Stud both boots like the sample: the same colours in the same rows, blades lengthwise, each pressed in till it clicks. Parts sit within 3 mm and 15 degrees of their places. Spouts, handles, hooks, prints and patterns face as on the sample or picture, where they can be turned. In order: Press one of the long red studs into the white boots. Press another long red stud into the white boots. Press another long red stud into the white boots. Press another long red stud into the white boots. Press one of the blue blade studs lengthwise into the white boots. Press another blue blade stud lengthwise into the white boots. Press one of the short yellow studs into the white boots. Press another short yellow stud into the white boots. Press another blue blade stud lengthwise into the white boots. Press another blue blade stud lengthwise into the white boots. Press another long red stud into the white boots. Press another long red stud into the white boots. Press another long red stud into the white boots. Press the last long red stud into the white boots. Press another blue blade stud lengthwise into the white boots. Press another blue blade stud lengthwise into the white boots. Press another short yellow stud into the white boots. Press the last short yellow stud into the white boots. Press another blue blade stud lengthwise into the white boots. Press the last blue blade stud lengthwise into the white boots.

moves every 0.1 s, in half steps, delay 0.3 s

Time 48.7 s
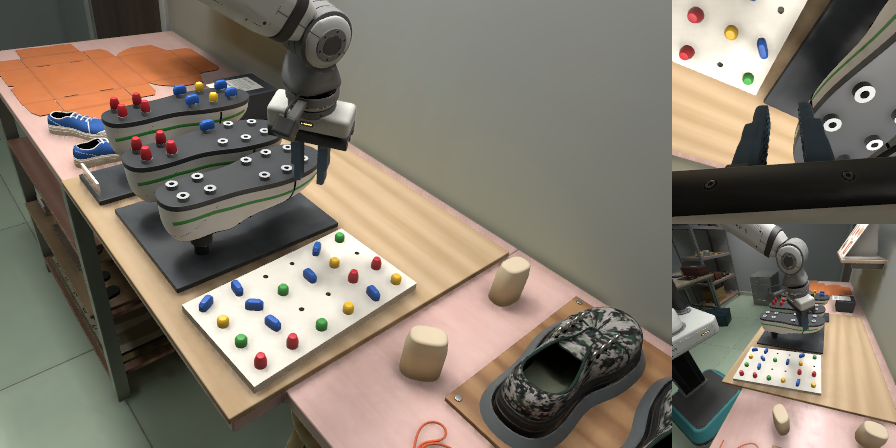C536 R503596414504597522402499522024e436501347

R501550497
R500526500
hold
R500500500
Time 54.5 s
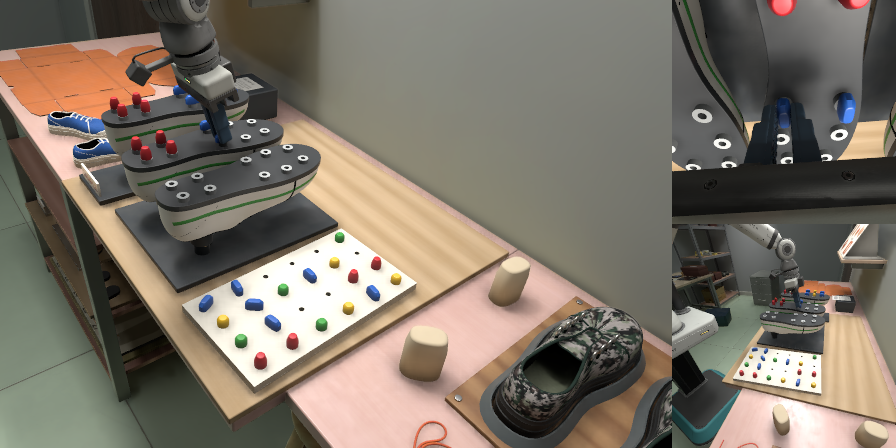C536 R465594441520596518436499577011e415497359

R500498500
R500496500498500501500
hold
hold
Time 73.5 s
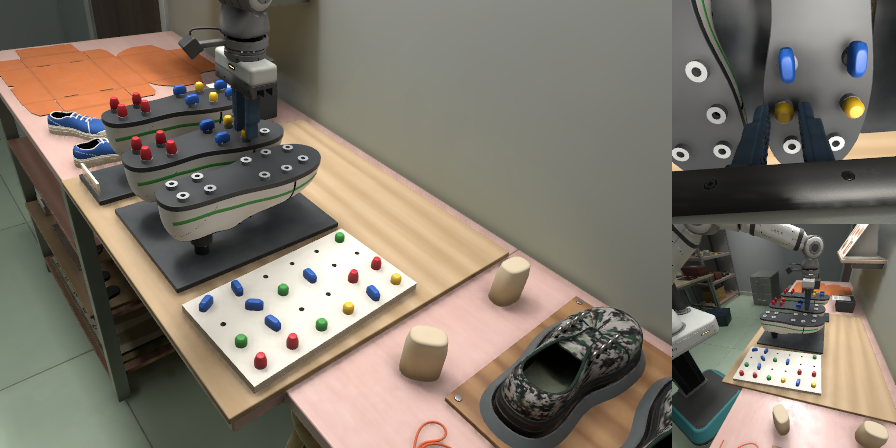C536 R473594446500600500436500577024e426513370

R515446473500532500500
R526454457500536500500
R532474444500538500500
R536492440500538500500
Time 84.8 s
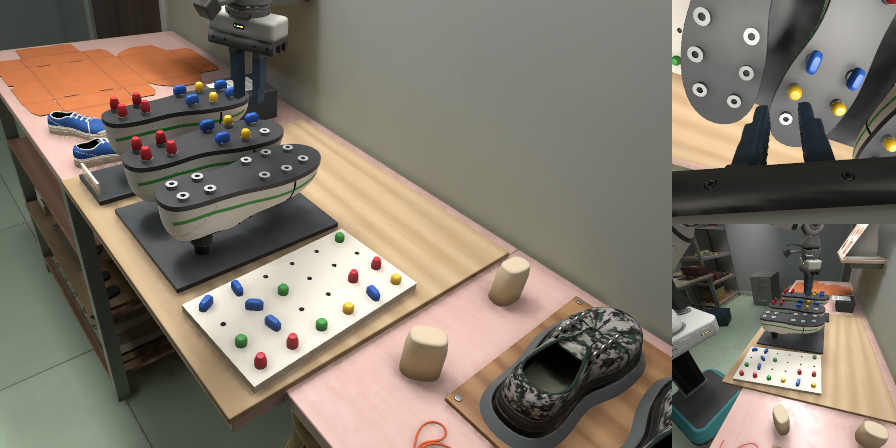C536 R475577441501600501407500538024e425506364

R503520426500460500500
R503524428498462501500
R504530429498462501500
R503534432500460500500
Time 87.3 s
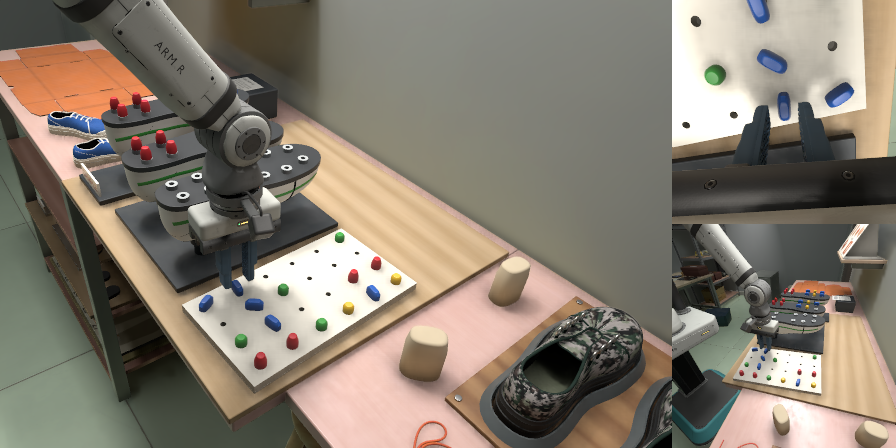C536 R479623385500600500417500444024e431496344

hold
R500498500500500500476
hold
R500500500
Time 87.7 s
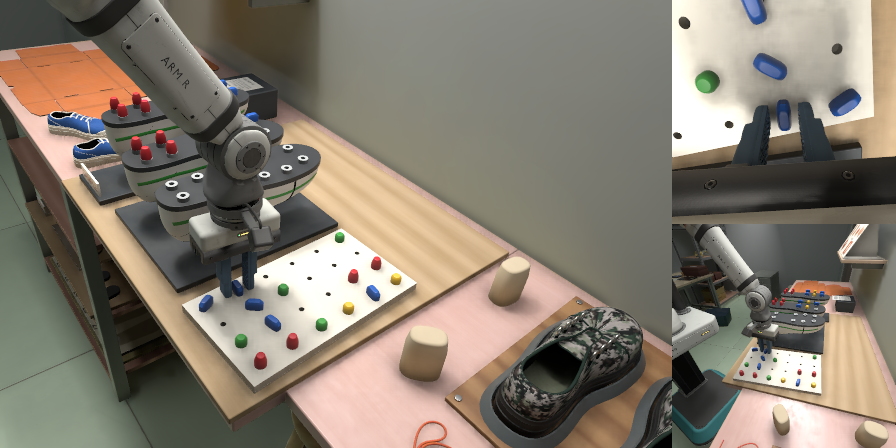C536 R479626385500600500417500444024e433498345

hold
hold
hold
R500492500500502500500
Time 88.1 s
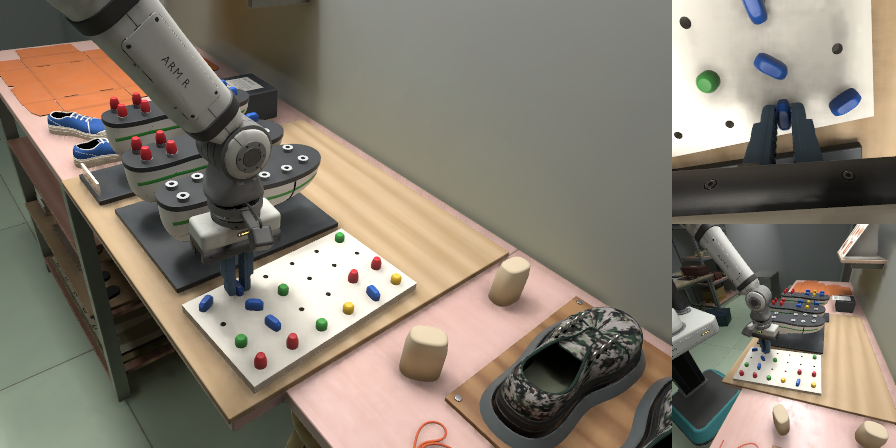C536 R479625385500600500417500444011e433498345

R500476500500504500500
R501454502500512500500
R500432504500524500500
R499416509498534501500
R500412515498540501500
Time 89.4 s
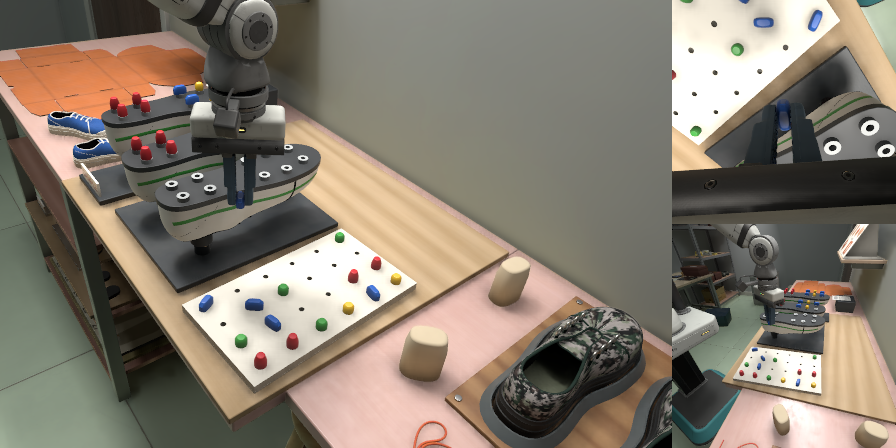C536 R479591395500600500400500493011e421489338

R503490589500540500500
R503500589502540499500
R503506589502540499500
R503510589502540499500
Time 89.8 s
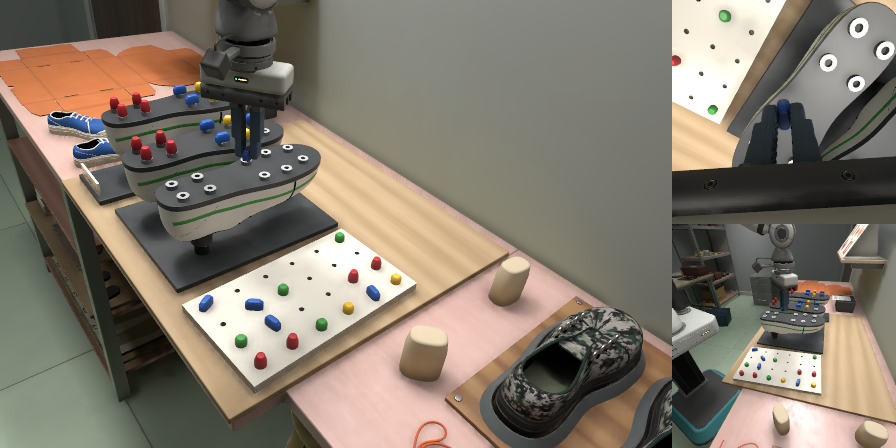C536 R479583411500600499403500522011e423493346

R503514589500540500500
R503516589500540500500
R504516585500538500500
R503514577502534499500
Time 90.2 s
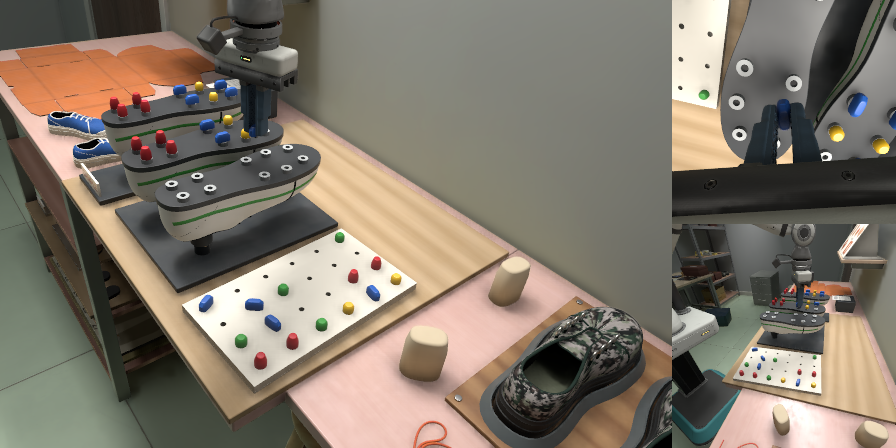C536 R480584430500600500413500549011e426503358

R502510559502526499500
R501506540502518499500
R500502522500510500500
R501500508500504500500
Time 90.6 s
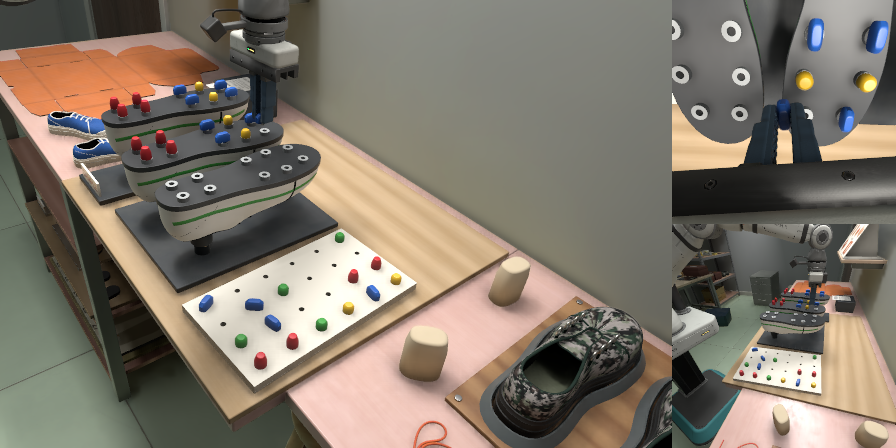C536 R480587448500600499430500571011e430517371

hold
hold
R499498498
hold
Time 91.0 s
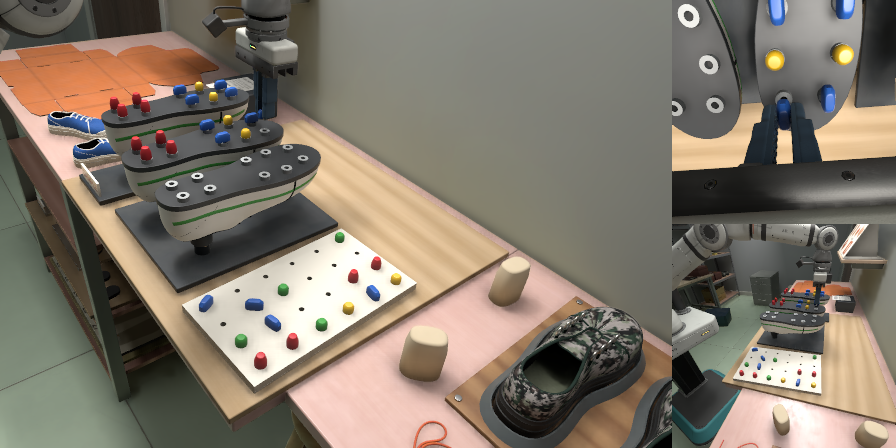C536 R480588454500600500436500577011e431524376

hold
R500512500
R500524500
R500526500
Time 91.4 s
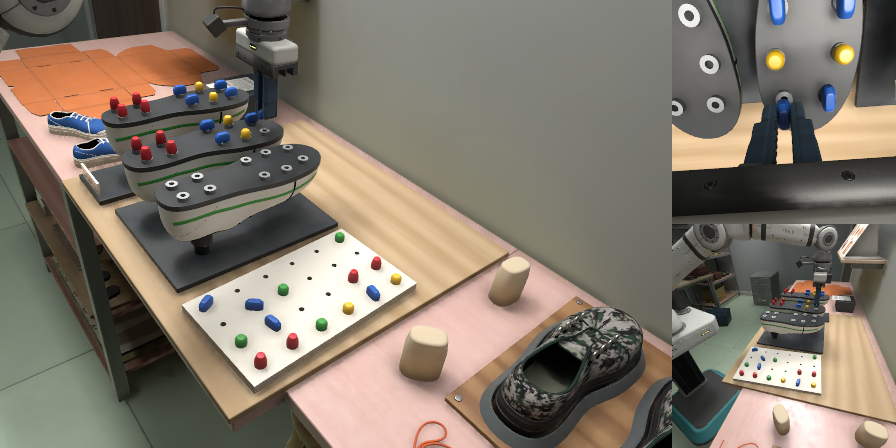C536 R480588453500600500436500577011e431524375

R500518500
R499514498
R499516498
R500518500
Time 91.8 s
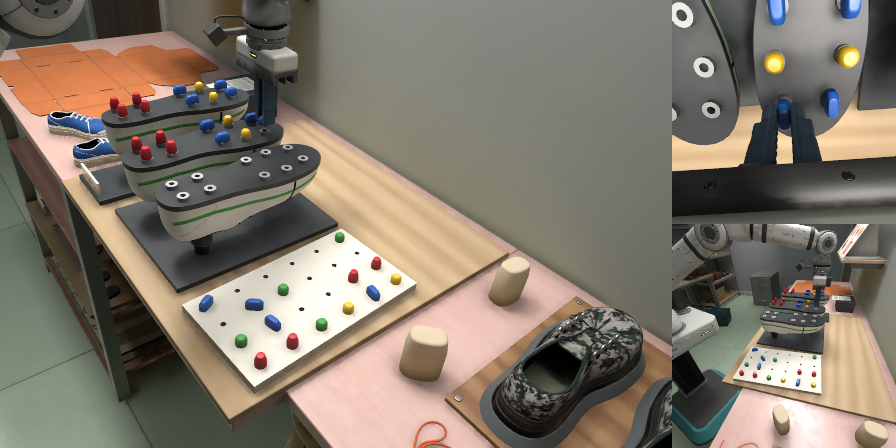C536 R481591453500600500436500577011e431524376

R500520500
R500528500
R500538500
R500548500
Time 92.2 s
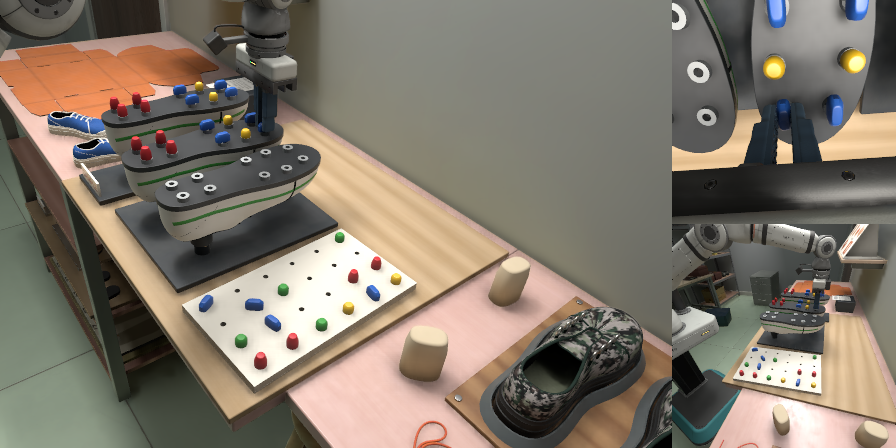C536 R480594453500600500436500577011e431525376

R500556500
R500558500
R500554500
R500538500
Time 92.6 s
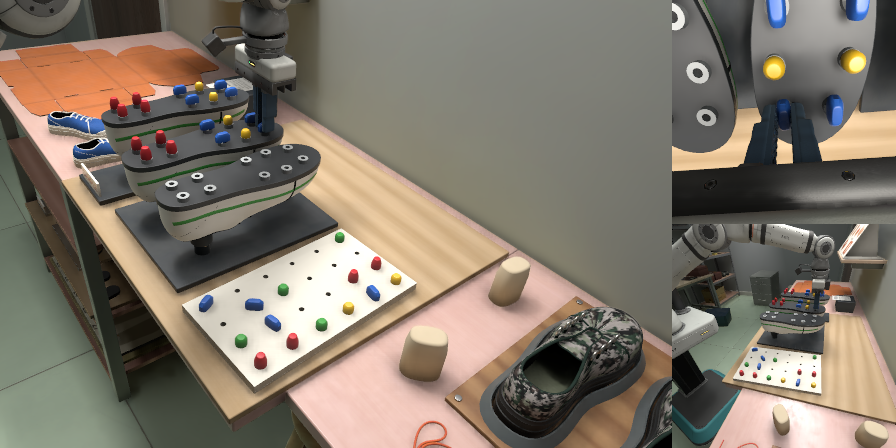C536 R480594453501600502436499577011e431524376

R500520500
R500508500
R500498500
R500496500
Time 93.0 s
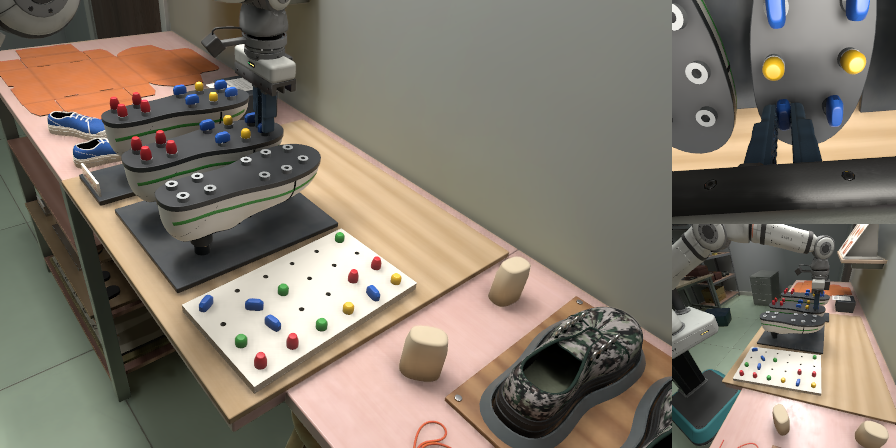C536 R480594453501600502436499577011e431524376

hold
hold
R500496500500500500513
hold
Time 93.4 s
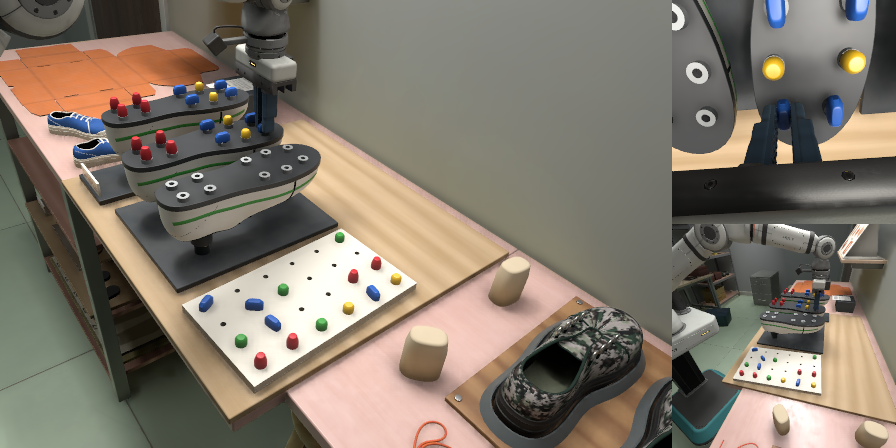C536 R480594453500600500436500577011e431524376

hold
hold
hold
hold
R499492498
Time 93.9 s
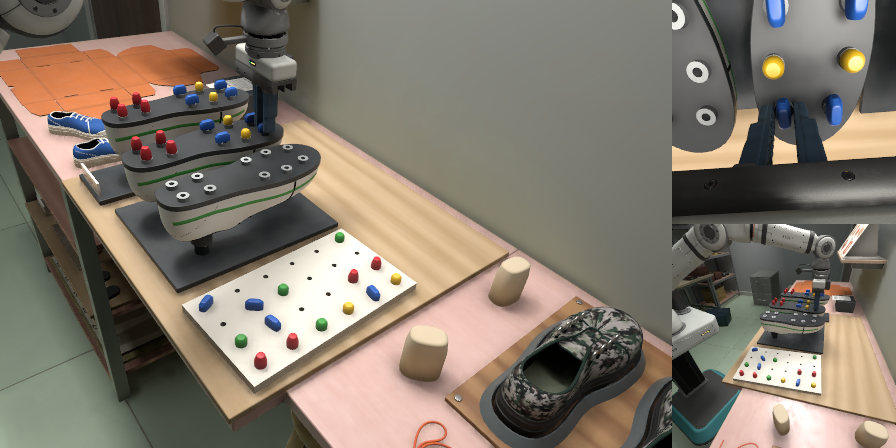C536 R480594453500600501436500577020e431524376

R500478500
R503452497
R506424489
R520412470
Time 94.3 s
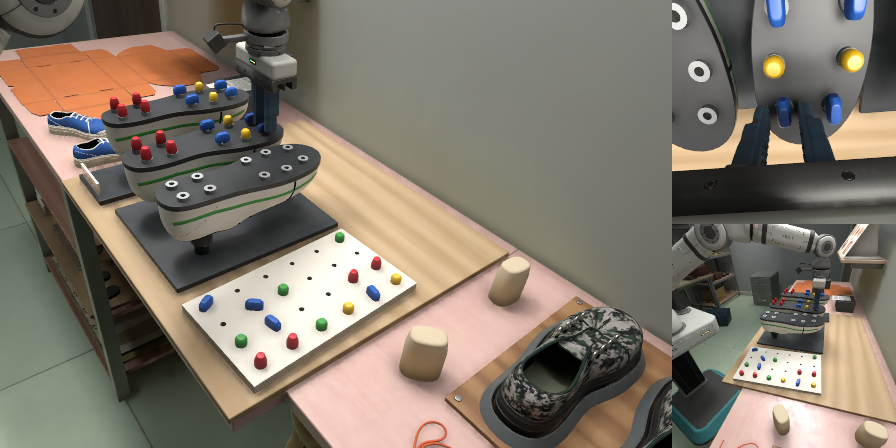C536 R480593453500600500436500577024e431524376

R540428443
R555466422
R561506409
R559538410
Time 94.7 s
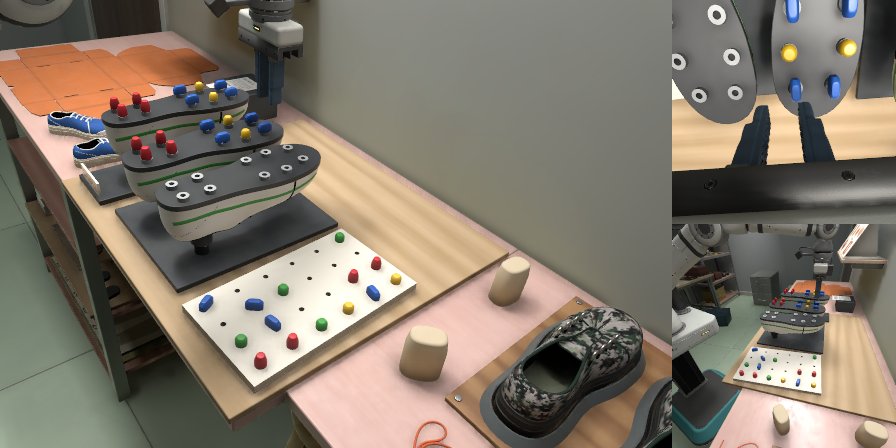C536 R483578449500600500436500577024e431521373

R557556415
R555564418
R552570421
R551572424
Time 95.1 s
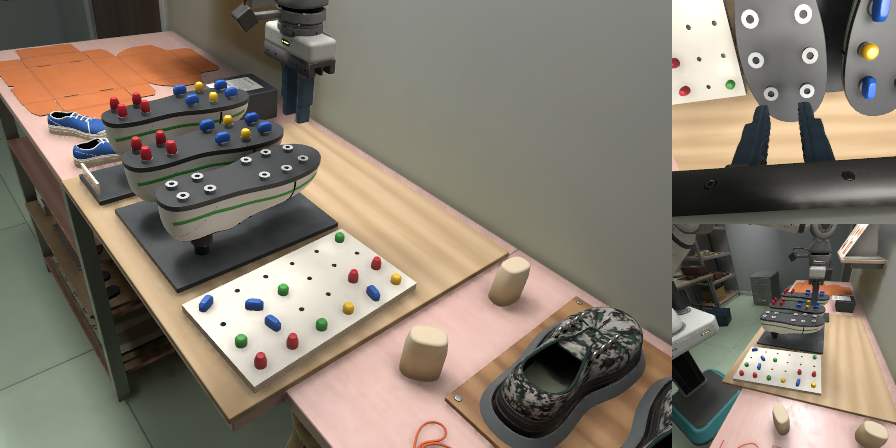C536 R496580431500600500436500577024e435513363

R550576426
R548578427
R547580428
R544578433
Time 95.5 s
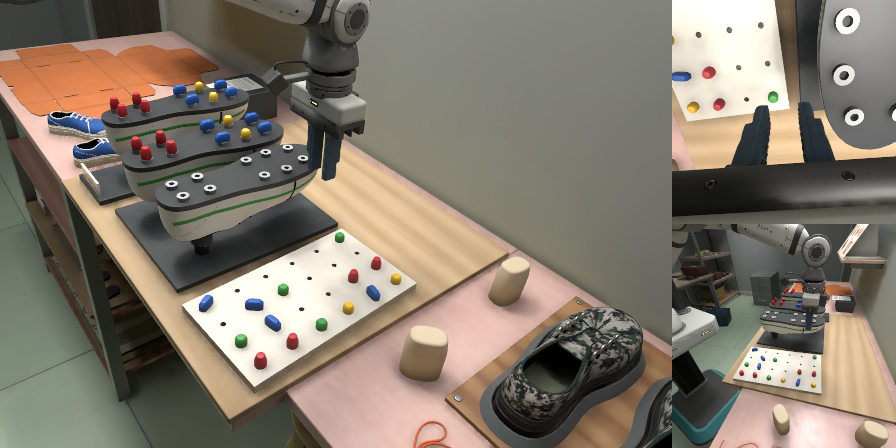C536 R507595415500600500436500577024e441511356

R541572441
R531558453
R520538468
R510520483
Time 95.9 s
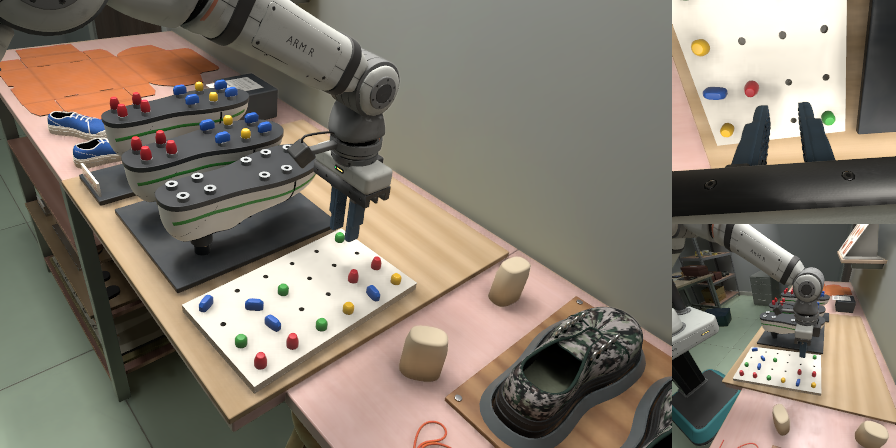C536 R517611401500600500436500577024e448515351

R503508492
hold
hold
hold
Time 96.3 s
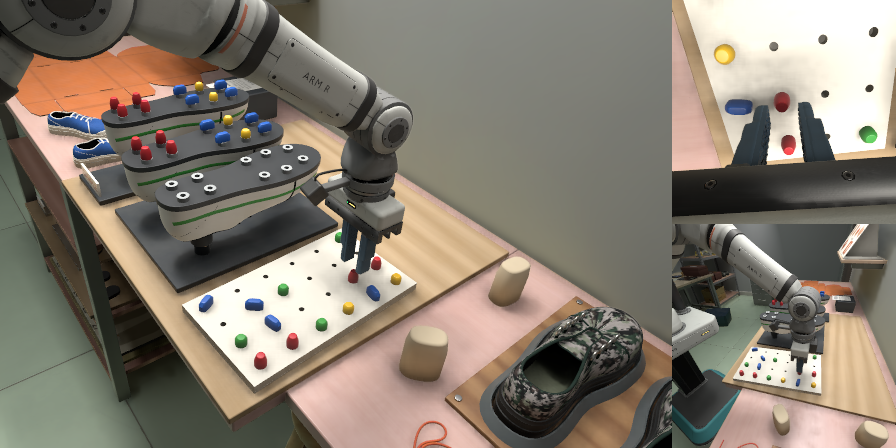C536 R521619395500600500436500577024e453518349

hold
R500518500
R502536499
R501536497
R499520498
hold
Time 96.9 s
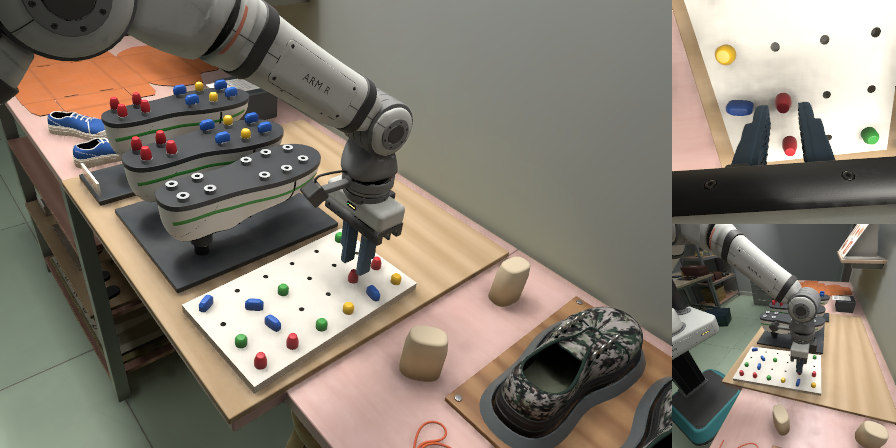C536 R521620395500600500436500577024e453518349

R500502500
hold
R500500500500500500476
hold
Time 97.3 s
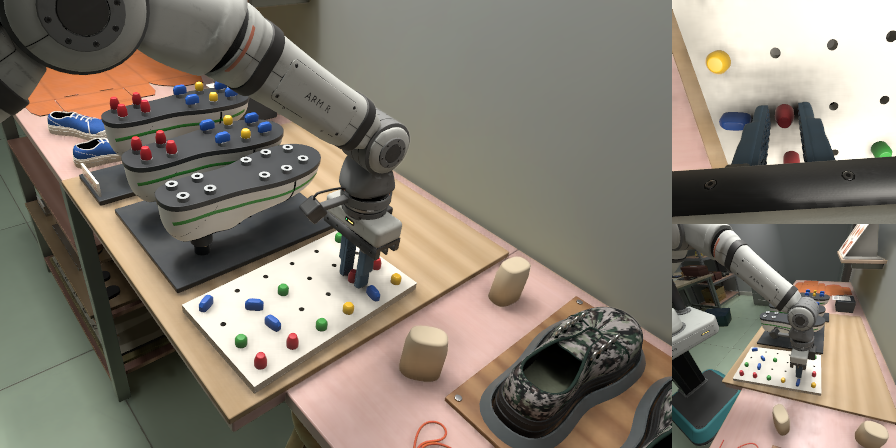C536 R521625395500600500436500577024e455521350

hold
hold
hold
hold
R500492500
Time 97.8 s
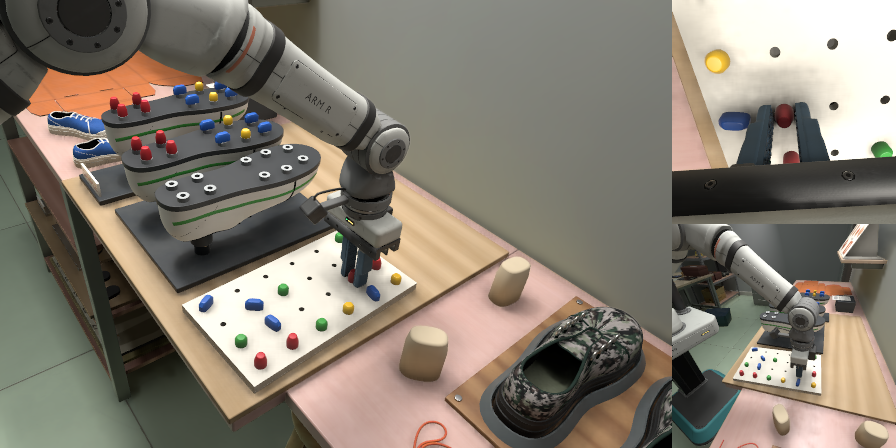C536 R521625395500600500436500577016e455521350

R500476500
R488454503
R468432506
R445420509
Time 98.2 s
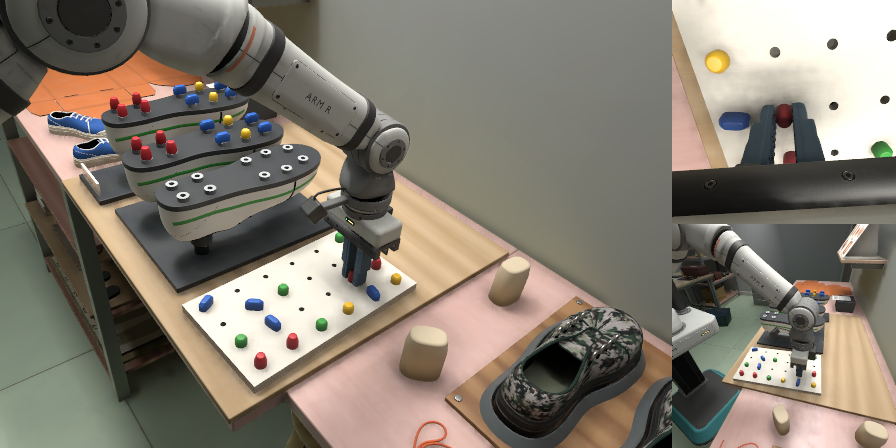C536 R521625395500600500436500577014e455521350

R429420511
R417428514
R409436515
R405444514
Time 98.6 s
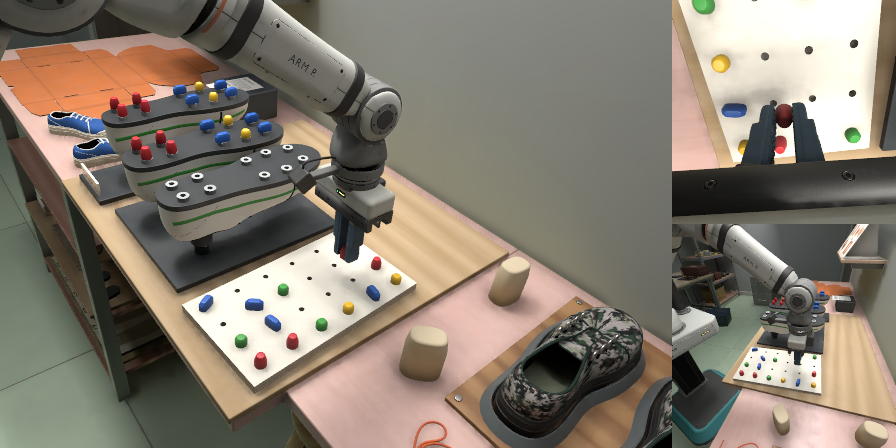C536 R515613396501600500436500577014e448512348

R403450515
R401456516
R397462517
R395466516
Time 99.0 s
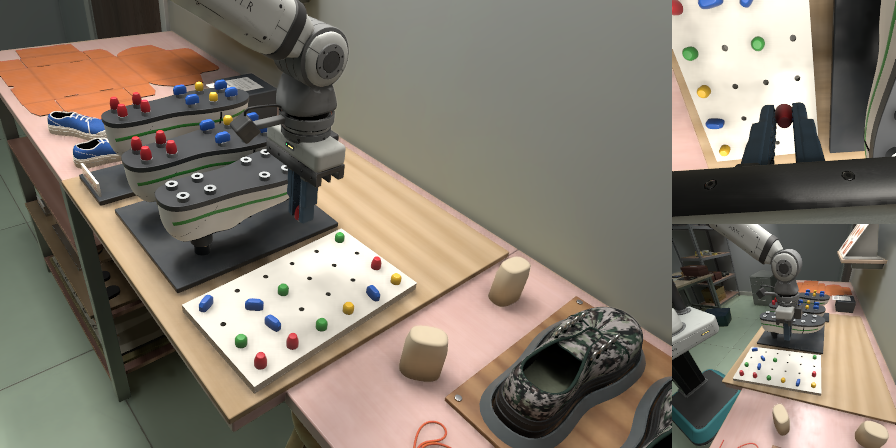C536 R497599399501600500436500577014e434499345

R395472516
R398478515
R405486516
R425490513
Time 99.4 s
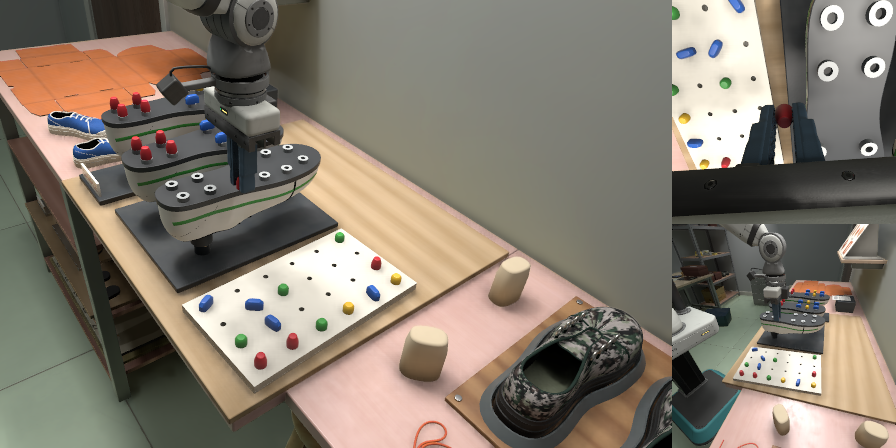C536 R476591402501600500436500577014e420490341

R449496507
R473498502
R490500502
hold
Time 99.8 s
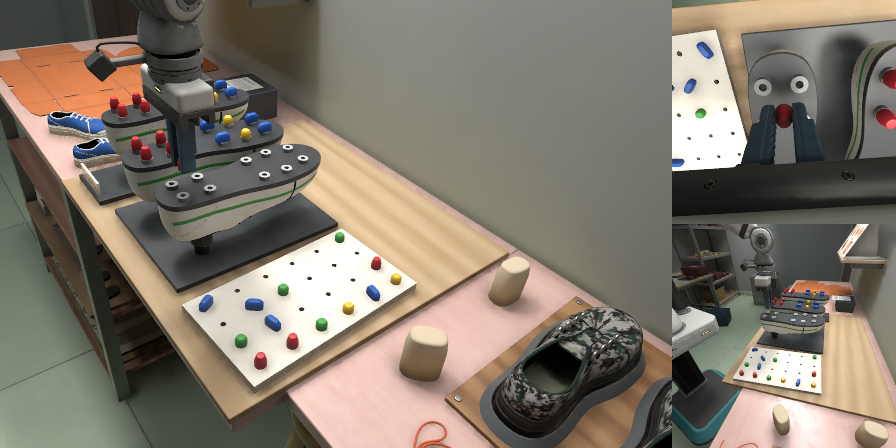C536 R456588405501600500436500577014e410485338

hold
hold
hold
R498514501
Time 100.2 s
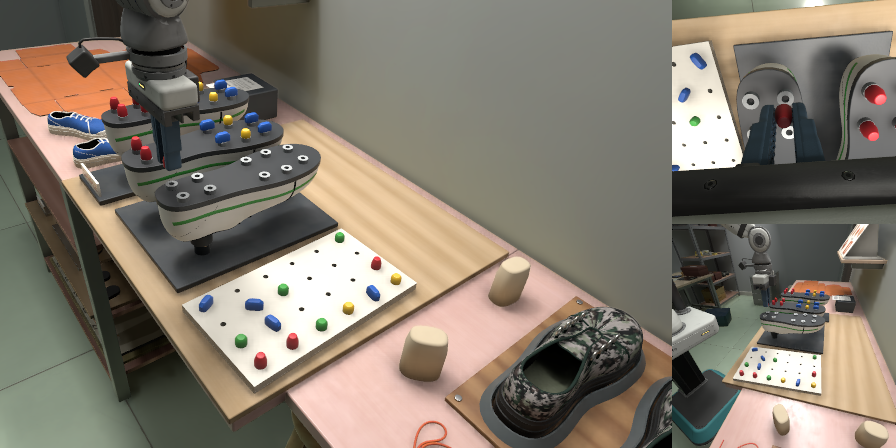C536 R453588405500600500436500577014e408484338

R499526503
R499528503
R500522500
R499516498
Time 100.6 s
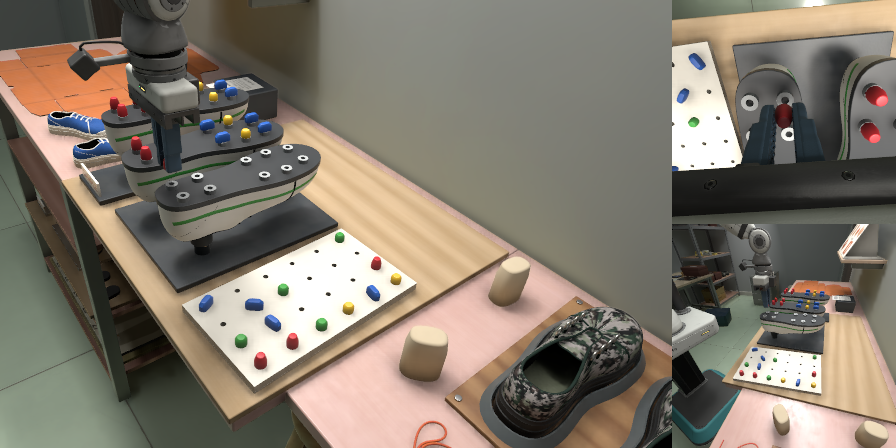C536 R453589405500600500436500577014e408484338

R500514500
R500514500
R500516500
R500518500
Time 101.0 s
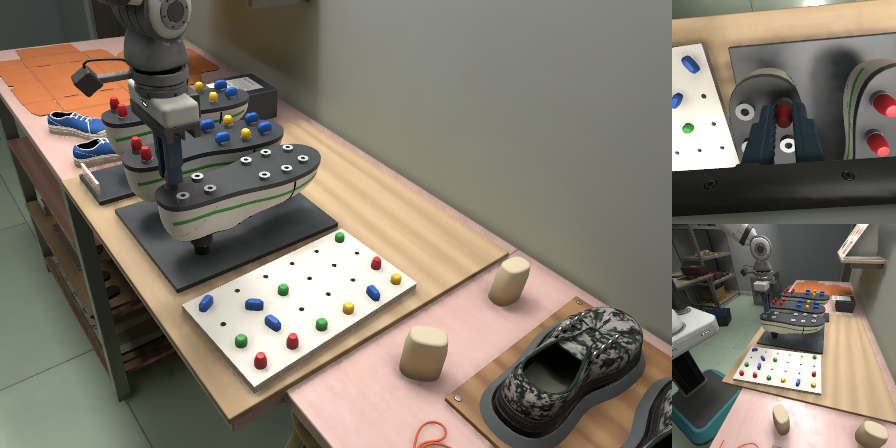C536 R453594405500600500436500577014e410486340

R500526500
R500532500
R499538498
R499540498
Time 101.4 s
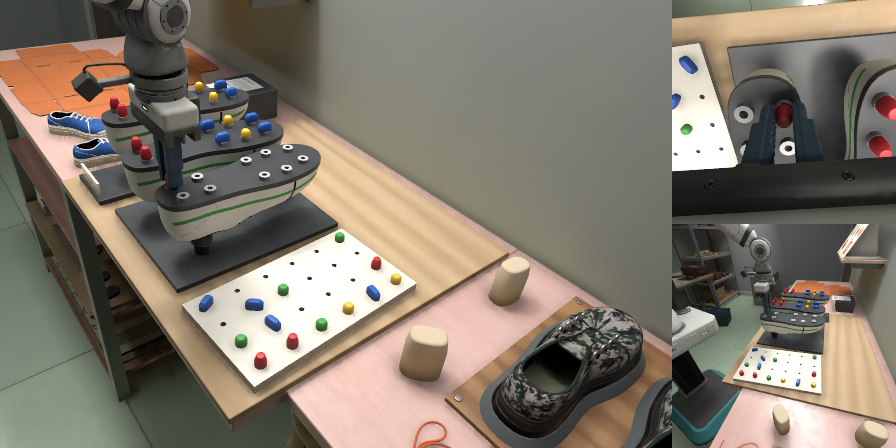C536 R453595405500600501436500577014e410486341

R499536498
R499524498
R499512498
R499502498
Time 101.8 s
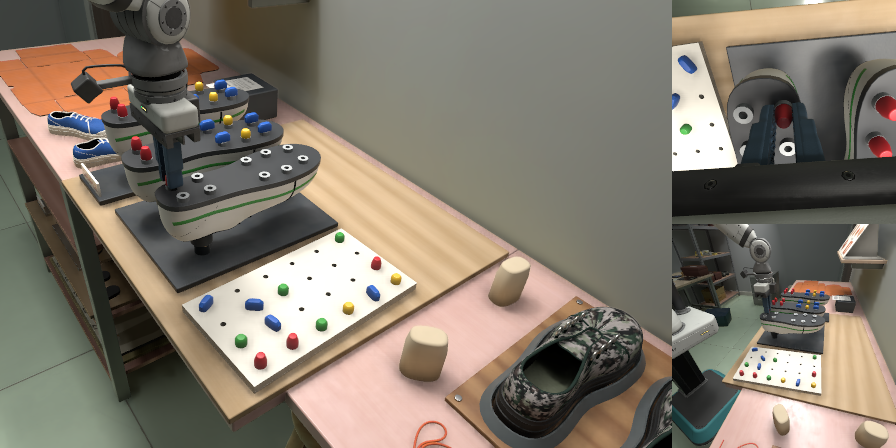C536 R453595405501600501436500577014e410486341

R500494500
hold
hold
R499498498
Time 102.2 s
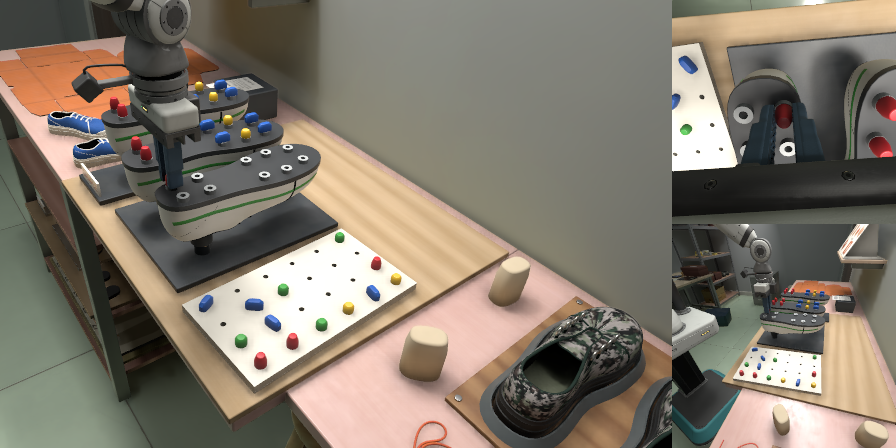C536 R453595405500600501436500577014e410486341

hold
hold
hold
R500500500500500500500
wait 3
R500500500500500500510
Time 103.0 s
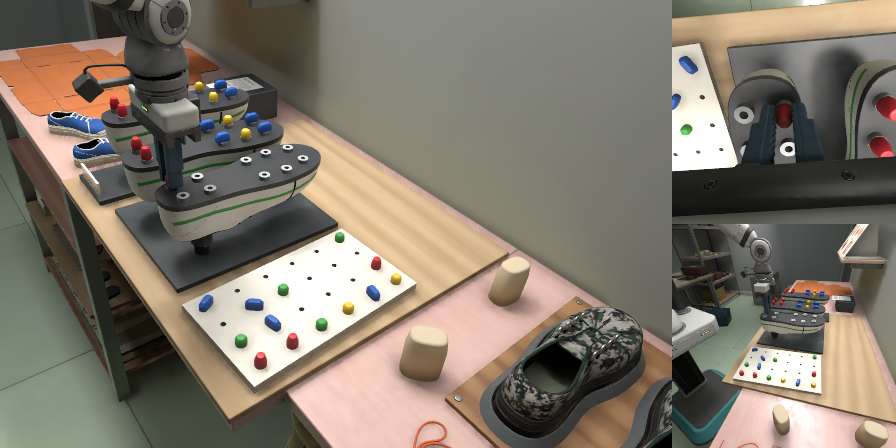C536 R453595405500600501436500577014e410486341

hold
hold
hold
hold
R500490500
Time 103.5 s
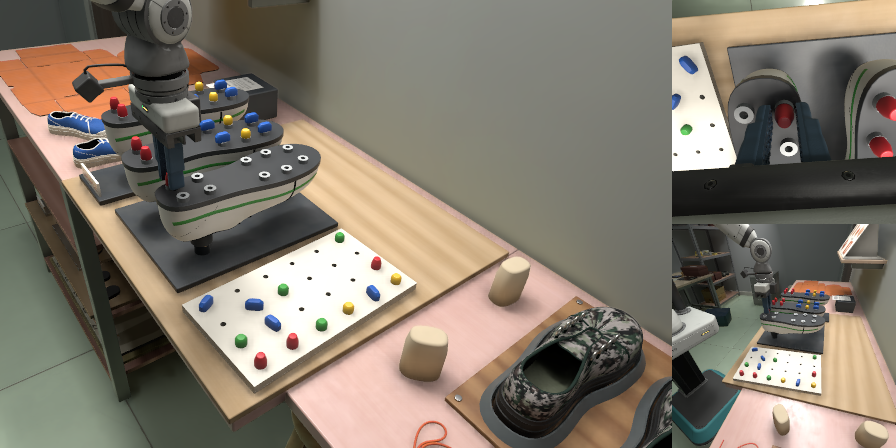C536 R453595405500600500436500577024e410486341

R500474500
R503448497
R508422493
R525416477498500501500
R546428458
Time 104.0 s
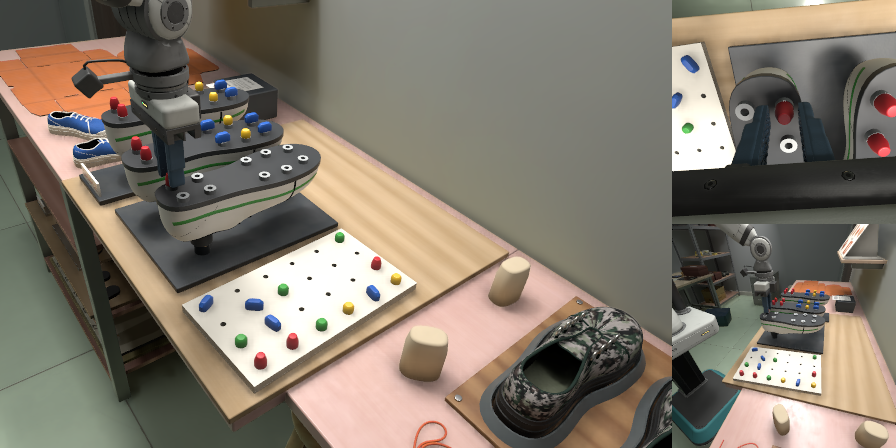C536 R453593405500600500436500577024e409485340

R564466440
R571506431
R571538431
R568556434500500500500
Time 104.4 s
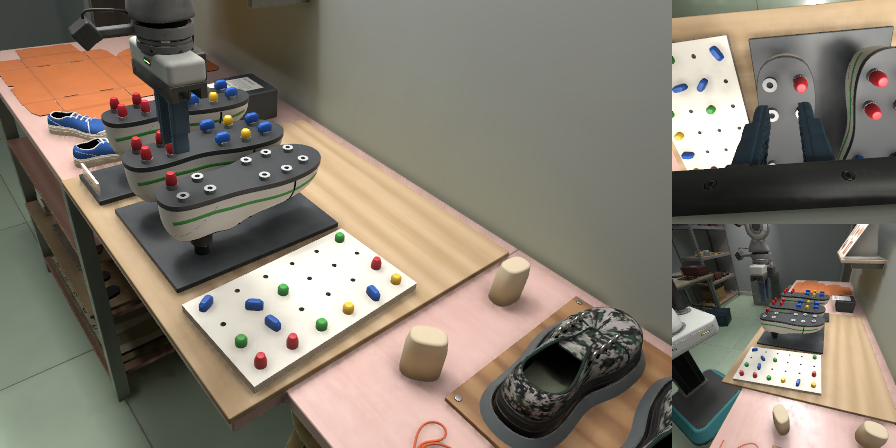C536 R458577401500600500436500577024e407482333

R567564437
R564570440
R561572443
R557576443
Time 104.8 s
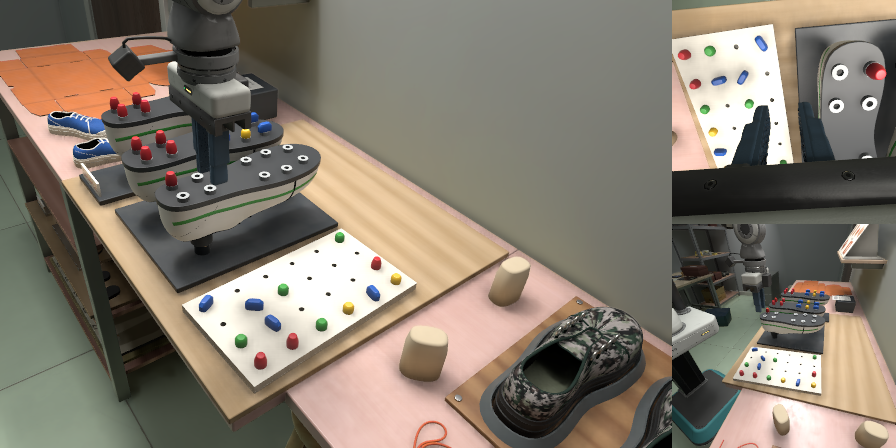C536 R473583387500600500436500577024e413483330

R557578443
R556578445
R554576451
R547570455
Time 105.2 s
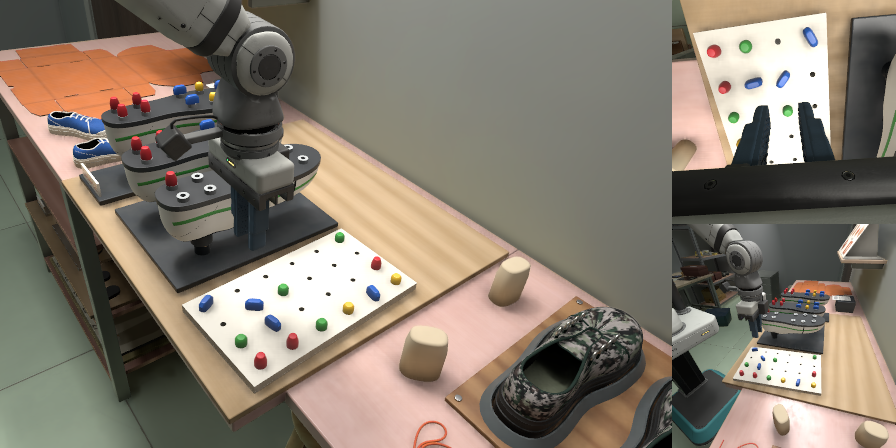C536 R486598375500600500436500577024e424487331

R535554464
R523536476
R512518487
hold
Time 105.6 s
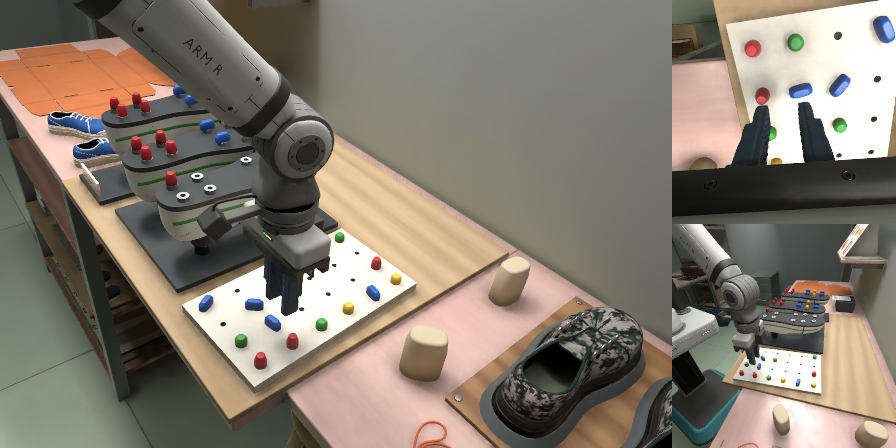C536 R497614364500600500436500577024e436494331

hold
hold
hold
R500504500
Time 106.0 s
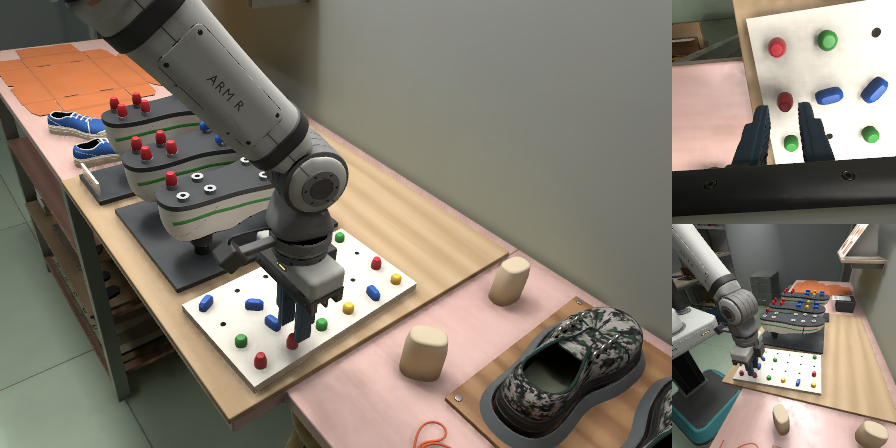C536 R500619361500600500436500577024e440497331

R500520500
R498538501
R498536501
R500522500
R500508500
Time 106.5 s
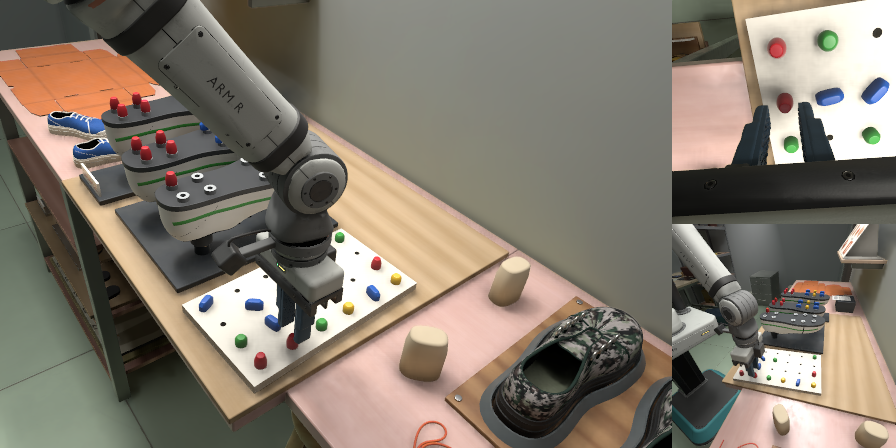C536 R500620361500600500436500577024e441497331

hold
hold
R500498500500500500476
hold
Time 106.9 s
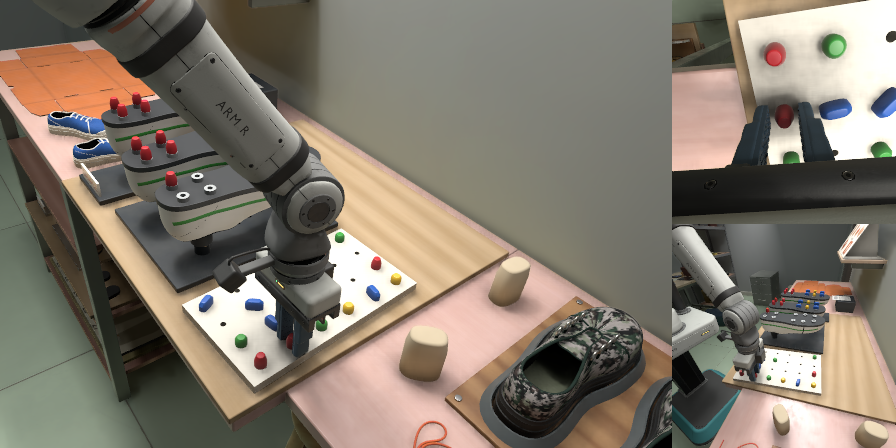C536 R500626361500600500436500577024e444500333

hold
R500500500
hold
hold
R500492500
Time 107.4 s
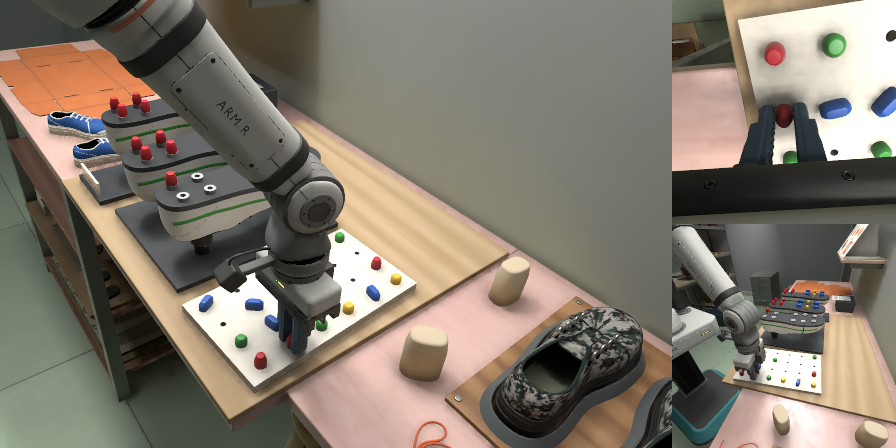C536 R500625361500600500436500577015e444500333

R500478500
R490458508
R473438524
R456428541
